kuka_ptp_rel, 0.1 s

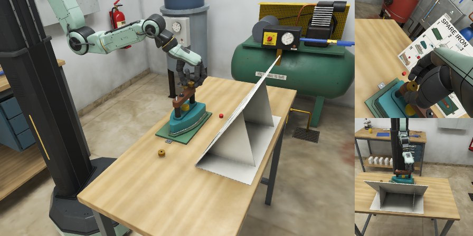R joints 9 10 97 7 -71 -12, 642 -47 984, -1 -1 -100, 100 4 -1, 28, tips 20 33 149, 31 80 150, 8 80 150, -14 49 79. Torso joints 828. Base. Camera 810 -1003 1433, -20 82 -54, 98 20 -7

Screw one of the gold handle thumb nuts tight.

PTP_REL {A1 1.58, A2 1.27, A3 -1.75, A4 4.88, A5 -1.84, A6 -8.28}
GRIP(27.6)
